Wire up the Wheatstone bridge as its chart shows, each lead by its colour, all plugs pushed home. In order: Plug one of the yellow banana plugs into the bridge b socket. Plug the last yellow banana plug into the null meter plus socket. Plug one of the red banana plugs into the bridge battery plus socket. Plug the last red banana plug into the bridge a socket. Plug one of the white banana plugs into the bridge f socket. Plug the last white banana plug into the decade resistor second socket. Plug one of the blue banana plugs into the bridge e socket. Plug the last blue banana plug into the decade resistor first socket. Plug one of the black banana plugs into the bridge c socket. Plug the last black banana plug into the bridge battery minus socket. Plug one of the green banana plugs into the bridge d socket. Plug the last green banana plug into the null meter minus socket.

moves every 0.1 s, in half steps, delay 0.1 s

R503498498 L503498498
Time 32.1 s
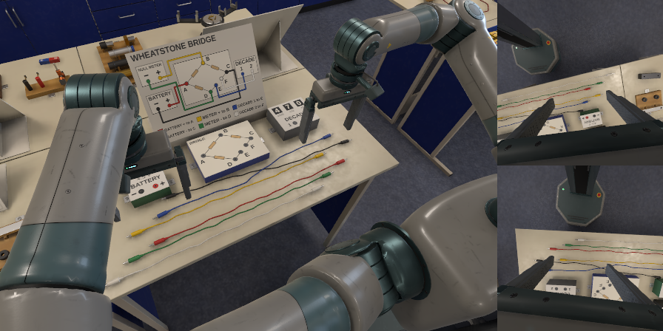C554 R556650387500600500407500462128e629594428 L456633321500600500407500462128e472573237

R503494498 L503494498
R503486498e497490499 L503486498e498488504
R502472499e498476501 L503472498e498474504
R502458499e498460501 L503456498e498458504
R504444500e497448499 L503442498e498448504
R504432500e499440498 L502430499e500440504
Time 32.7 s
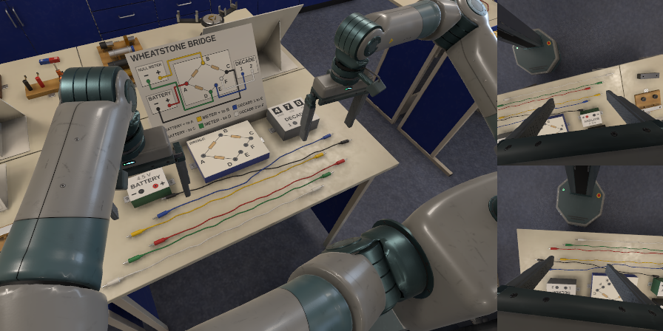C554 R555647387500600500407500462128e629591427 L456631321500600500407500462128e472569237

R504432500e499440498 L502430499e500440504
R502436499e497442499 L503436501e499442505
R502440499e497446499 L504440500e498444504
R502442499e497446499 L503442498e498444504
R503444498e498448501 L503444498e498446504
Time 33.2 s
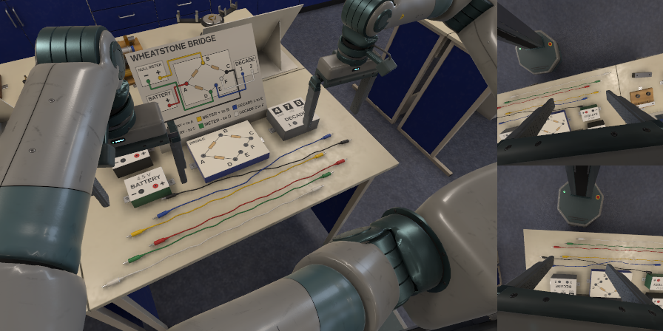C554 R556635387500600500407500462128e629579427 L456618321500600500407500462128e472557238

R503444498e498448501 L503442498e498446504
R503444498e497446499 L503442498e498446504
R503446498e498448501 L503444498e498446504
R503444498e497446499 L503442498e498446504
R503444498e498448501 L503444498e498446504
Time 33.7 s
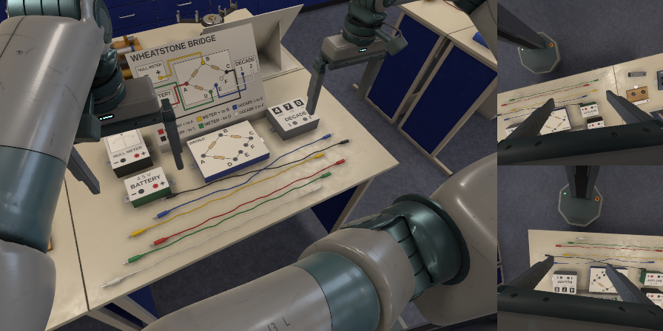C554 R555623387500600500407500462128e629568427 L456606321500600500407500462128e472547238

R503444498e498448501 L503444498e498446504
R503444498e498448501 L503444498e498446504
R503446498e498448501 L503444498e498446504
R503448498e498450501 L502448499e495448503
R503458498e497454502 L502458499e492452502
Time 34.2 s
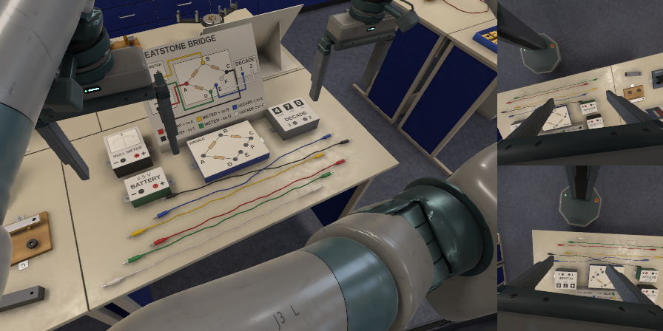C554 R555612387500600500407500462128e629557427 L456595321500600500407500462128e472536237

R503470498 L503470498
L504484500
R503494501
R503496501
hold
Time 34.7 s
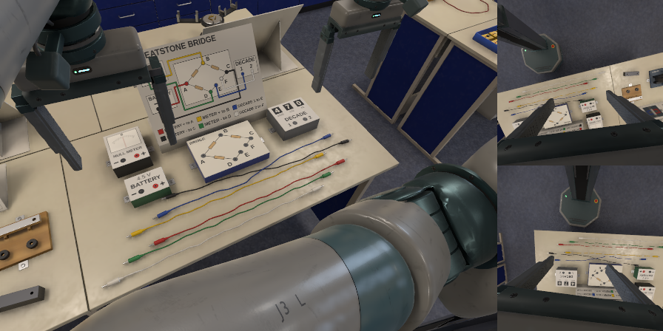C554 R555607387500600500407500462128e629551428 L456590321500600500407500462128e472529237

L503496498
hold
hold
B498503501
B494511503
B488522506
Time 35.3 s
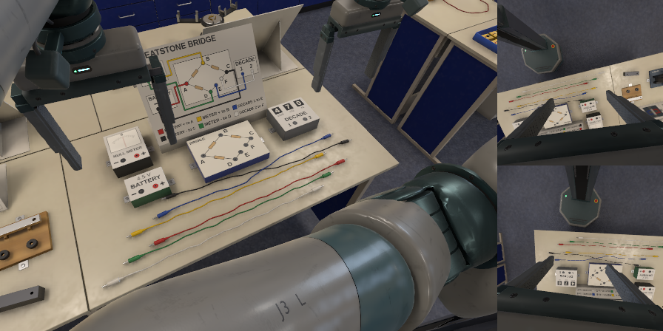C554 R555606387500600500407500462128e629551427 L456590321500600500407500462128e472529237

B481533509
B475542511
B472549513
B469553514
B468555515
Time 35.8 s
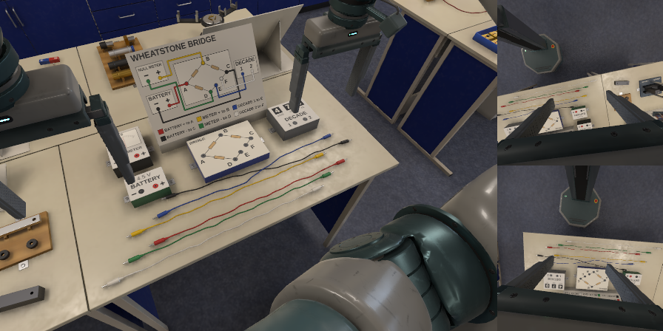C554 R539606367500600500409500459128e611551411 L442590298500600500409500459128e461530214

B469553515
B472549514
B475543512
B480536509
B486525507
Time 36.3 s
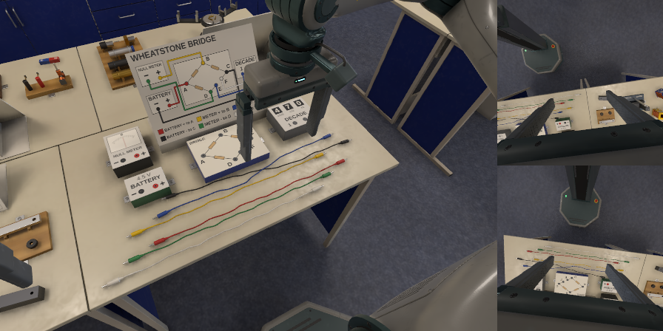C554 R516606338500600500411500454128e586551385 L422590263500600500411500454128e446529182

B492513504
hold
hold
hold
hold
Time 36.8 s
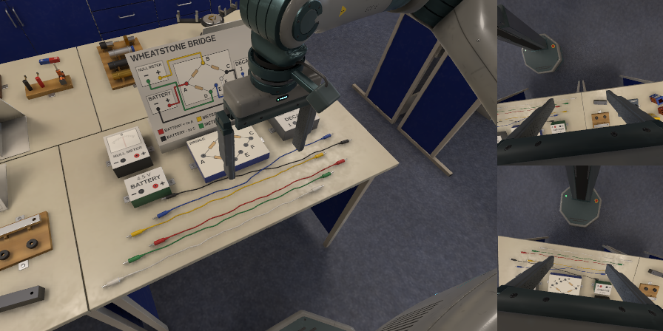C554 R511606331500600500412500453128e581552379 L419590255500600500412500453128e443529174

hold
hold
hold
hold
hold
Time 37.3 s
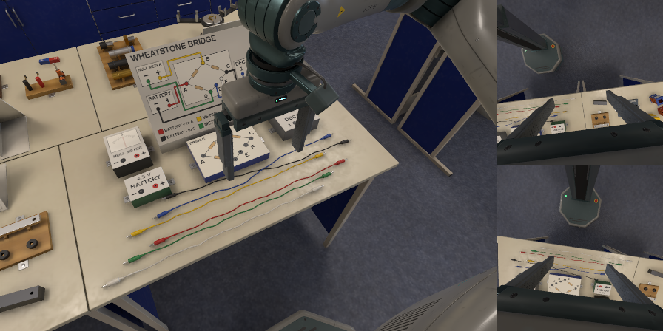C554 R510606330500600500412500453128e580551378 L418590254500600500412500453128e443530173

R512500505491506501460 L503500498500500500460
R519502505482512501460 L499504494502502499460
R531504510470522501460 L497510490503502498460
R544504516460530502460 L498514492505504497460
R549506525449536504460 L500520496505504497460
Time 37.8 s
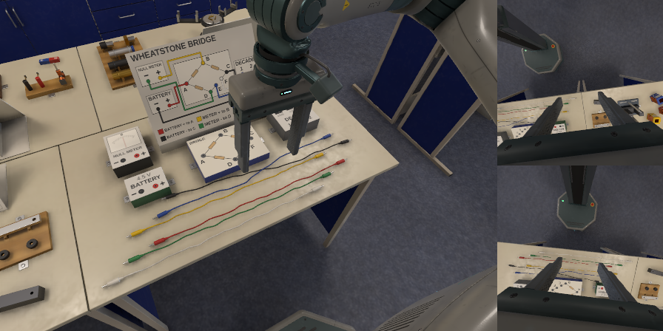C554 R512607332500600492409496458088e584554381 L418591254501600501411501454086e442531173

R550508531444540507465 L501522497505506497468
R542510533442544508500 L501528502505508497500
R533510534442546508500 L499530505505510497500
R520514535443548509500 L498534508505510497500
R510518538446552510500 L498536513505512497500
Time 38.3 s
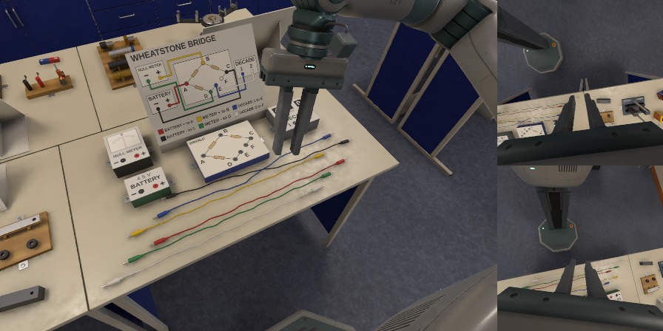C554 R520609337491592461403484485024e606571391 L417595254503600504410504457024e440537170

R500526544449554511500e605594507 L499540519506514499500
R493532548450556510500e597588500 L500542523506514499500
R484540553452556509500e587588494 L502544527506516499500
R474546556454558508500e579586489 L502546527506516499500
R467558558456560507500e570586485 L500552528506518499500
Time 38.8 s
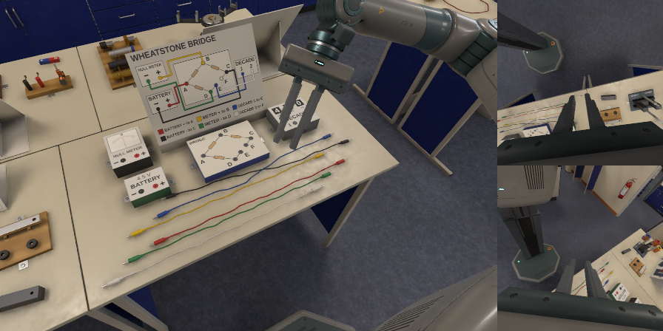C554 R521613345467572439406479527024e626590393 L416603258505600508407508465024e435544171

R463566560457562506500e563582482 L500554528506518499500
R462572563457562506500 L501558530508520498500
R462576566459564505500 L502560529508520498500
R462580563459564505500 L502566529506522499500
R466580561459564505500 L502570529506522499500
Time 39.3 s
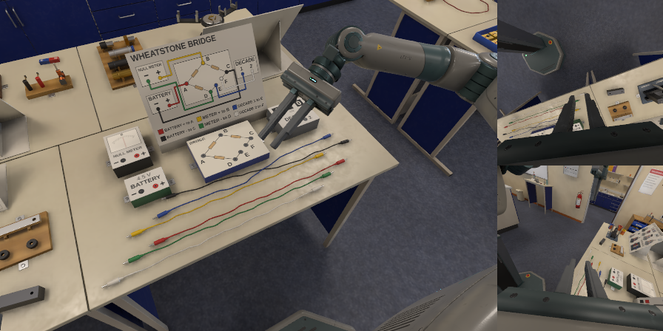C554 R512627359436549441429492570024e639606389 L416616264509599512403511479024e430552173

R469580559457562506500 L502576527506524499500
R474574556458562508500 L502580527506526499500
R483566551459562509500 L504586528506526499500
R491556549458562510500 L505588529506528499500
R502544547459562512500 L506592531506528499500
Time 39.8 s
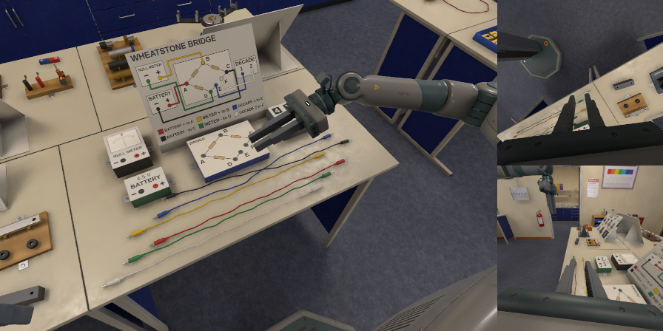C554 R506641370415533459461513591024e648620383 L416629270512598514401513494024e424563177

R510534550459562512500 L504592535504530500500
R520522555460562511500 L505590541503530501500
R530516561462564510500e516422521 L505588545500530500500
R543512575465566506500 L506580554497528502500
R553520585468568500500 L504574560496528505500
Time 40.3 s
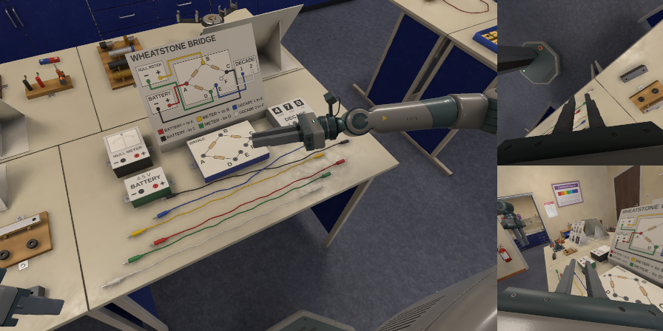C554 R506650380402520491499538592024e656618382 L416648277516598514402514515024e418581184

R564526595471570494500 L505564566494528506500
R571534595472570488500 L505554573493526508500
R578540596474570483500 L508544578490526510500
R583544593474570478500e481454515 L507534581489526513500
R587546588474568475500e473454518 L507524581487526517500e495558628
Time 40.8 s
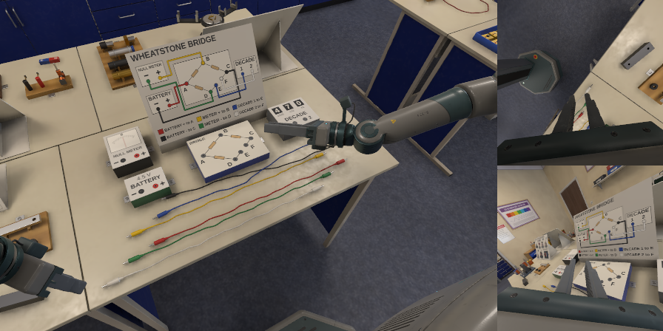C554 R516654397408522531539557573024e657605385 L416662289516599507406512533024e414611203

R588548581475568473500 L508518578486524520500e492524622
R588548574474566471500 L510514577485524522500e490500616
R589548567474566471500 L510512575485524522500e492488615
R590546557474566471500 L510512570483524523500e496484613
R588542549474566471500 L511512567483524523500e501484610
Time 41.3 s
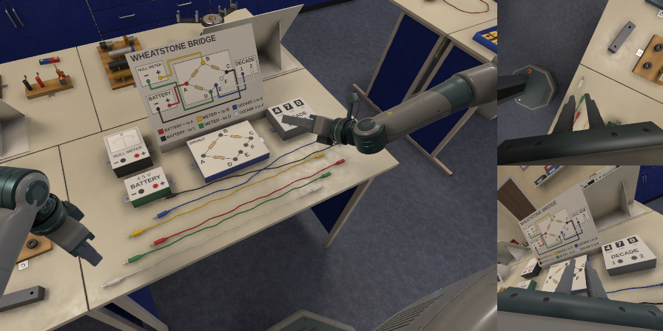C554 R535665415439547564577556531024e651597388 L417668307503600495413505549024e413617227

R585538539475566473500 L512512562483526526500e505484610
R580534530475566473500 L513512559481526527500e510482610
R574528520476568474500 L516512556480528530500e513480608
R569524511476568474500 L516512553480528530500e518476607
R560518500476568474500 L517512550478528531500e521476605
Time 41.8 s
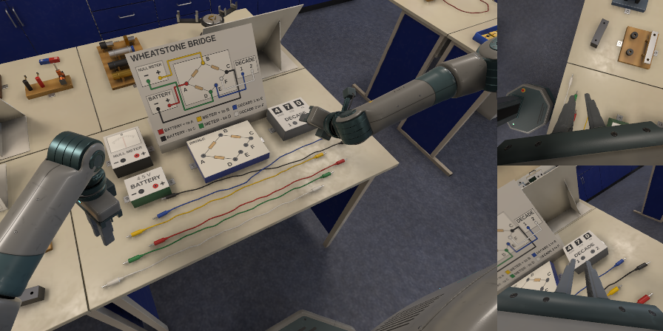C554 R552673424482566572590541485024e641594391 L419671320484597483423499563024e413614248

R555514492478568473500e405496511 L517512546476528530500e526474605
R548510479480568472500e398498508 L517514541474528531500e529468608
R540504470482570473500e396504504 L517514541474530531500e533462606
R533502458483568470500e390508501 L516514539473530534500e540454611
R526504448485566469500e382502496 L515516538473530534500e548452616
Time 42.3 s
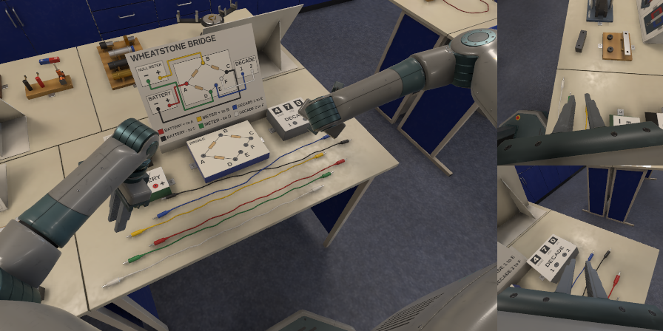C554 R564677423527576560577520440024e624593392 L423674329460588472437496578024e418608269

R519520448487560469500e379504491 L514530533474526531500e554464610
R513538451490550474500e388510486 L510548526478522526500e555474600
R508566466494534481500e409524485 L507572517485514518500e553492580
R503584477e438540485 L503588510493508511500e546502564
R503586489e460548486 L504586502e535512545
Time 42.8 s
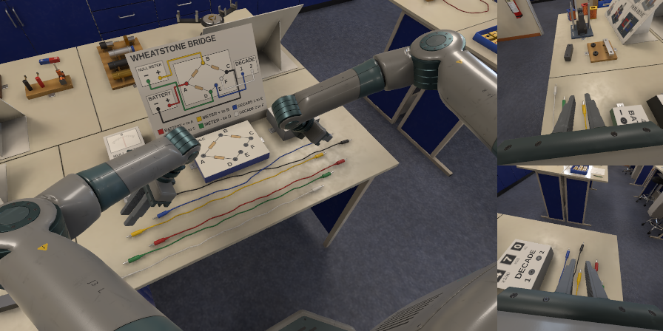C554 R568683414560571536551501414024e603595391 L425682336439572467452500588024e427601289

R501572495500502500500 L503572501
R501544497 L502544499
R501522497 L502522499
hold
hold
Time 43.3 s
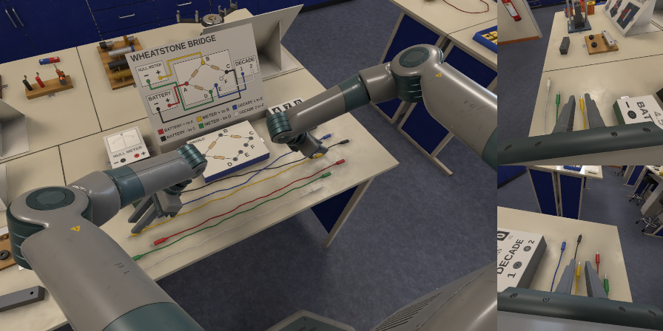C554 R568696413563570534548500412024e597602389 L425695337437570467453500588024e432604294

hold
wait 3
L502498496
R502496496 L501496495
hold
L502496496
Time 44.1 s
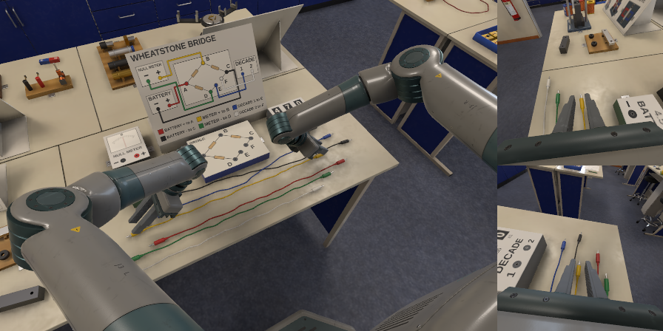C554 R568696412562571534548500412024e598602389 L425696336437571467453500589024e432604294

hold
hold
R498510497 L499510498500504500500
R495522496500502500500 L496524498500506500500
R495534496 L495534496500506500500
R495536496 L496538498
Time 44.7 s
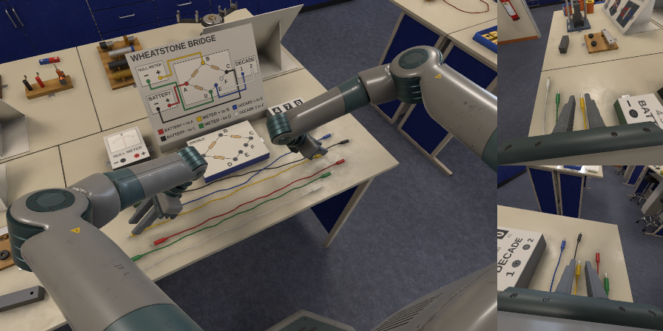C554 R568697412562571534548500412024e597603389 L425697336437571468455500589024e432605294

R498536497501502502500 L499536498500504500500
R501532497 L502532499
R502522499 L503522498
hold
hold
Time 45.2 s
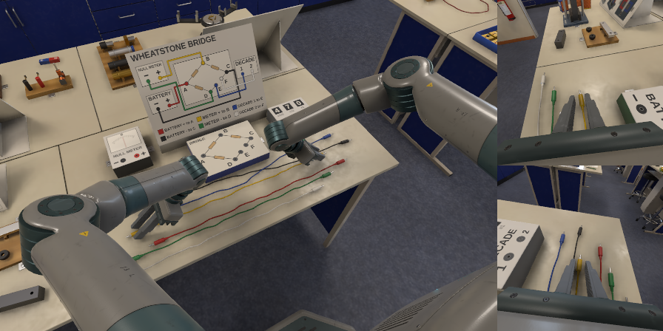C554 R567704412563571533546500411024e595608387 L424704336436571469457500590024e433609294

L501500497
R501500497500500500476 L501500497500500500476
hold
L502498499
hold
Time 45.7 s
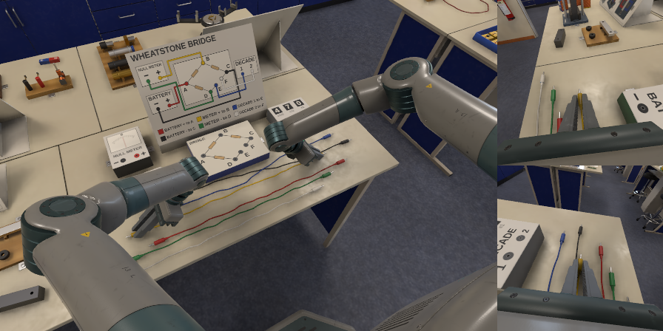C554 R567705412563571533546500411011e595609387 L424705336436571469457500590011e433610294

hold
hold
hold
R502498496 L502494499
R500482496 L504480500
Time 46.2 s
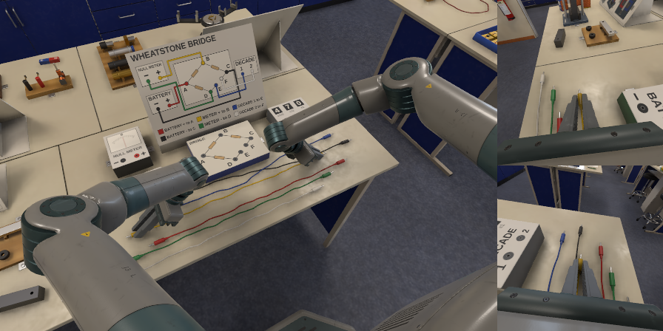C554 R567705412563571533546500411010e595609387 L424705336436571469457500590011e433610294

R495462496 L508458502
R485430495 L513430506
R477408492e495444507 L516408512502500499500
R466404492502504508500e495442507 L513404518507496496500
R456414491501510518500e495444507 L509414525515490489500
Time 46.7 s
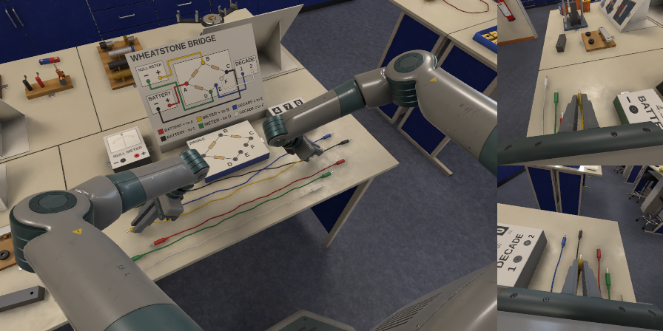C554 R565696411562571533547500412010e596603388 L426696337436571470457500590011e432605294

R447432491502514527500 L504432528523484484500
R441446494501518534500 L503446530529480479500e472464468
R437454495502520540500 L502454531534478478500e470468464
R433458495502522543500 L501458534535478477500e472470463
R431460496502522543500 L499460535535478477500e473480460
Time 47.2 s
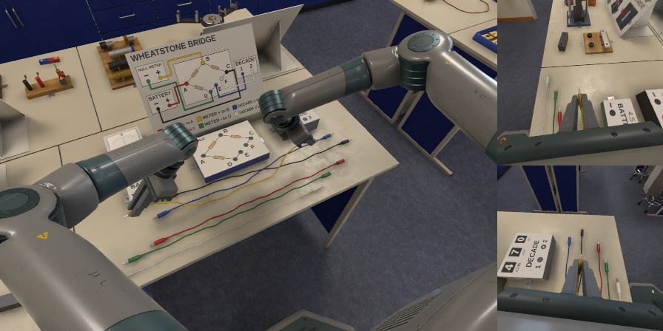C554 R555683410554579529539507408010e597593390 L427683342445580475449493586011e426595289

R427458498502520543500 L498456540535478477500
R427460498502520543500 L498460540534478476500
R427460498502520543500 L496460541537478476500
R425458497503522545500 L498458540537478476500
R425456497503522545500 L498456540537478476500
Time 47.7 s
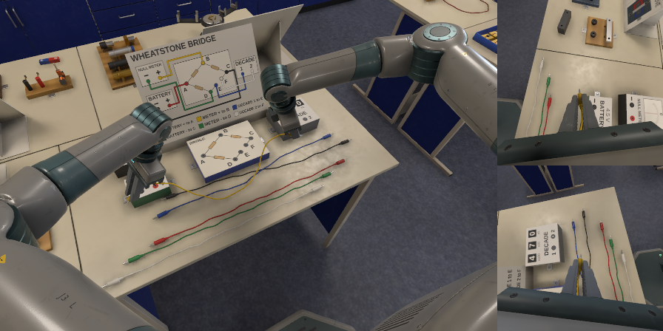C554 R541676410532592524522518404010e602590391 L426676350462592488435482574011e421592280

R426456499503522545500 L496454541535480477500
R426456499502520543500 L497454543535480477500
R426456499502520543500 L497454543537478476500
R426456499502520543500 L497454543537478476500
R426454499502520543500 L497454543536478475500
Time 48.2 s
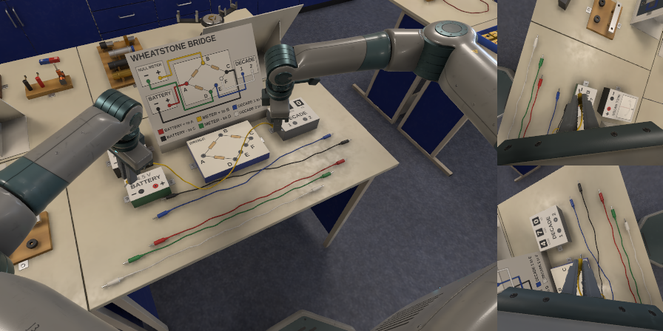C554 R524667409505597522499522403010e605589392 L425667359479597509421477556011e417591271

R427452501503522545500e510502501 L497454543536478475500
R427452501503522545500 L495456544537478476500
R428454500503520545500 L494458542535478477500
R429458501503520545500 L496462541535478477500
R433460504503520545500 L495466540537478476500
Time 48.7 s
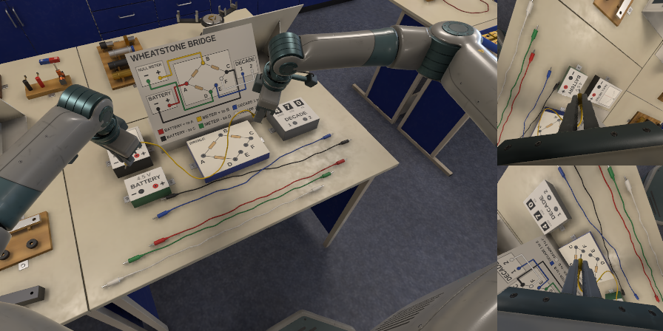C554 R509658410480595525478520405010e608589392 L424658368492595531410480538011e414592263

R437468506500520544500 L495470540537478476500
R439474510502520543500 L493474541537478476500
R439486514502520543500 L491478544535478477500e495522475
R436500521503520542500e497550495 L487488554534480478500
R435532535503518537500e483562491 L479512565530482480500
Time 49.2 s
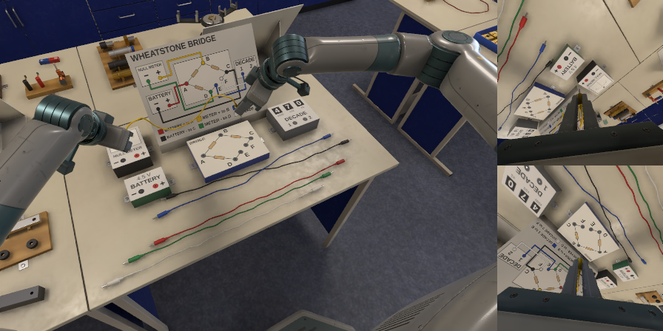C554 R496652411457585530460512409010e610595392 L422653377500585553403488519011e412596256

R436564548502514531500e476572486 L472540576527486482500
R445592557502512527500e473586481 L469570575523488487500
R456608560501510522500e475590477 L471586570519488489500
R470608552502508520500e477586476 L476590555515490494500
R481602539502506515500e477578476 L483588542511492496500
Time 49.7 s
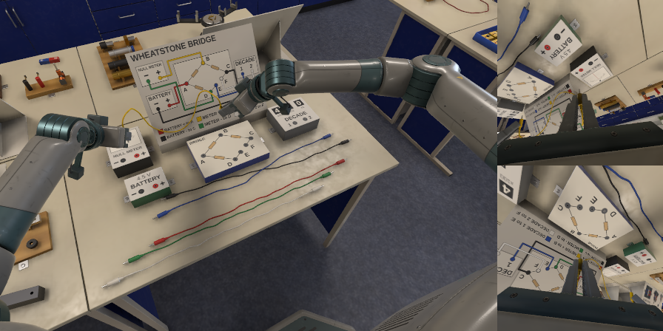C554 R484662419445576535450503414010e606609389 L417660389503575566400497508011e414604260

R491594524e480566477 L490584527508496498500
R496586514e481556479 L496582514
R501572506e483544482 L499570505
R501556502e485532486 L503554501
R502534499 L503532498
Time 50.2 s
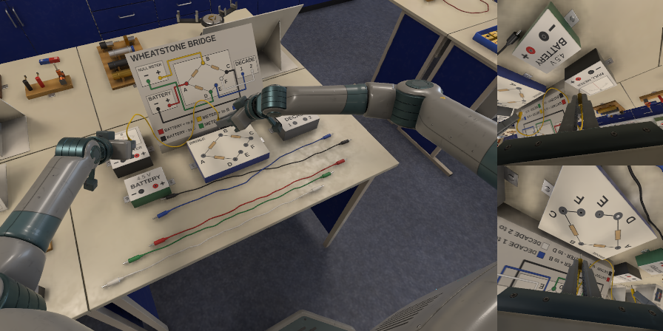C554 R480683426440571537447500415010e603621385 L414679397503571571400500504011e418614265

L503514498
hold
hold
hold
hold
hold
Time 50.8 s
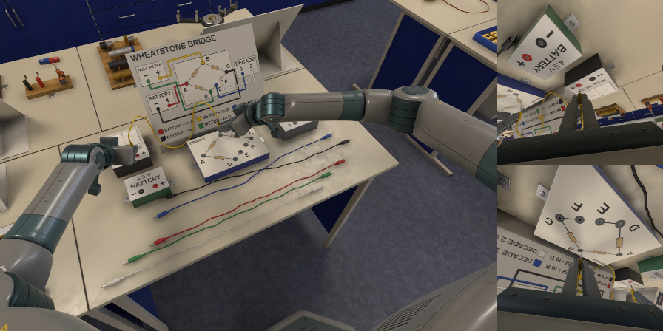C554 R480688426440571538447500415010e603624384 L413683397503571571400500504011e419616266

hold
hold
L506496499
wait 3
R507500500 L504498500
R511502503 L503502501
R511506503 L503506501
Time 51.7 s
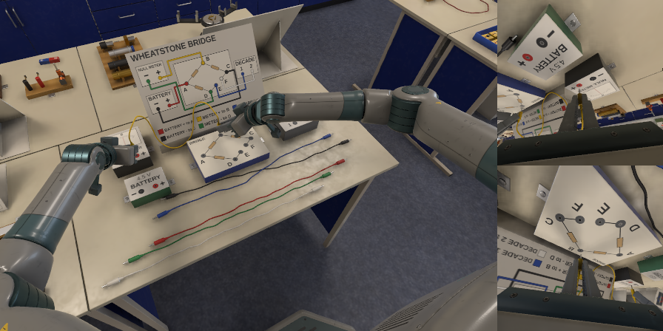C554 R480688426440571538447500415010e603624384 L414683397503571571400500504011e419616266

R507510500 L504510500
R504512500 L504514500
R503514498 L503516498
R503516498 L502516499
R502516496 L502514499
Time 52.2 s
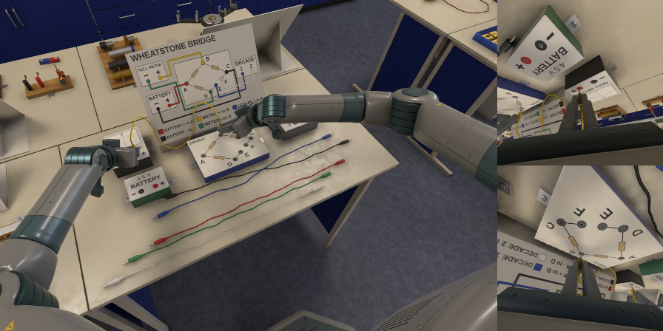C554 R481691427440571538447500415010e603625384 L414686397503571571400500504011e420618266

R503512498 L503512498
hold
hold
hold
R504514500 L506512499
R504522500 L506522499
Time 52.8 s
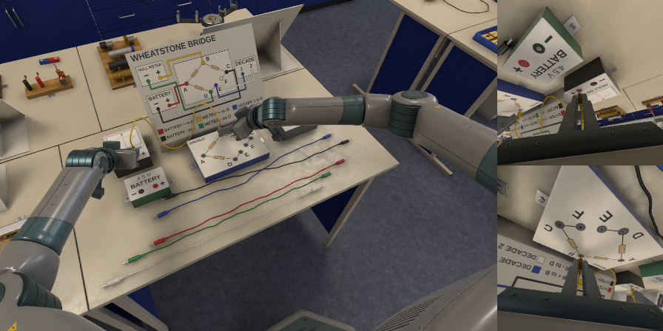C554 R481692427440570538447500415010e603626383 L414687397503570571400499504011e420619267

R504530500 L506530499
R504530500 L506532499
R503530498
R503528498498502497500 L506528499
L506524499495500499500
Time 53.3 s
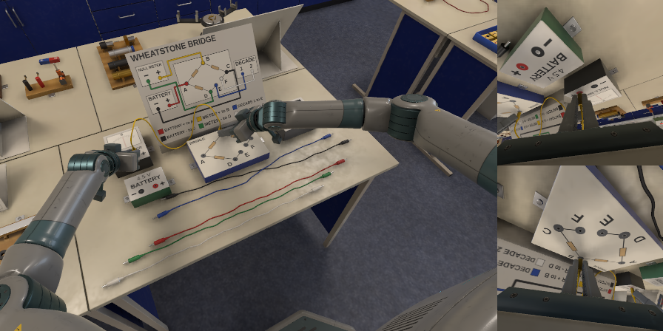C554 R481694427439569538447500415010e603628382 L414689397502569572400499504011e421621267

R503518498
R503508498 L506506499
R504496500 L506496499
R504494500 L506494499
hold
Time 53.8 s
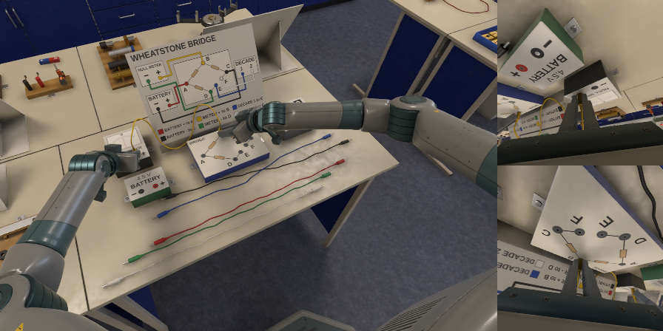C554 R481695427439570539446500416010e603629382 L413690397502570572400500504011e421621267

hold
hold
R503494498502500499514 L505494497500500500513
hold
hold
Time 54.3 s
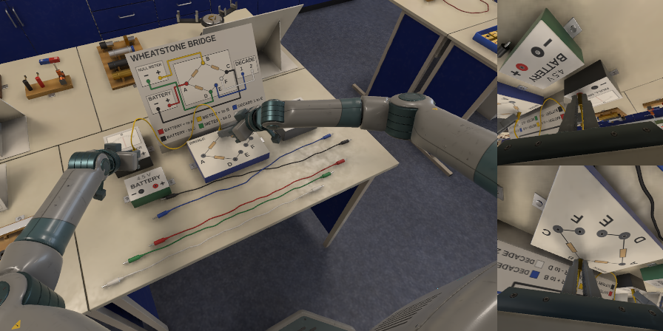C554 R481695427440571538446500416016e603628382 L414690397503571571400500504023e421620267

hold
R502498499
hold
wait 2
R514484492 L504484486
R527470482e527486510 L502470471
